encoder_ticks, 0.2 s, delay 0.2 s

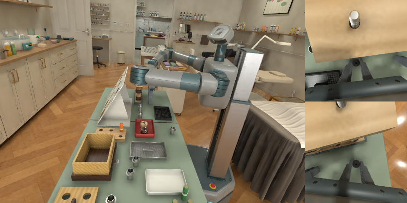R joints 96 41 -101 120 -90 82 -93, 516 -174 16, 0 0 -100, -14 -99 0, 28. L joints 94 17 -98 114 91 -82 112, 484 -2 16, 0 0 -100, 27 -96 0, 28. Torso joints 538. Base. Camera 276 1200 580, 14 -90 -42, -98 -19 9
3140,2510,904,3412,1028,2981,988,28,3121,2243,935,3349,3082,1112,3326,28,538,0,0,2048

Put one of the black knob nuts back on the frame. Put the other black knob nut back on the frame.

3163,2511,918,3409,1059,2997,965,20,3143,2244,953,3350,3110,1097,3350,21,538,0,0,2048
